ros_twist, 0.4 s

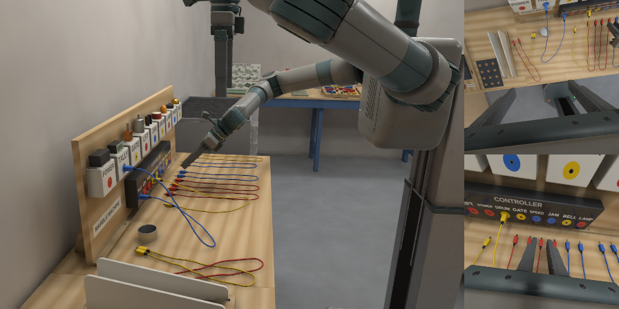R 721 -208 99, 71 -1 -71, -2 -100 -1, 24. L 531 227 457, 0 0 -100, 0 -100 0, 128. Base. Camera 439 1114 583, 8 -95 -31, -100 -8 1

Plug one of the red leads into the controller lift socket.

right_twist: {linear: {x: 0.030, y: -0.001, z: -0.083}, angular: {x: 0.00, y: 0.00, z: 0.00}}
right_gripper: {position: 0.024}
left_twist: {linear: {x: 0.002, y: 0.001, z: -0.001}, angular: {x: 0.00, y: 0.00, z: 0.00}}
left_gripper: {position: 0.128}
cmd_vel: {linear: {x: 0.000, y: 0.000}, angular: {z: 0.000}}
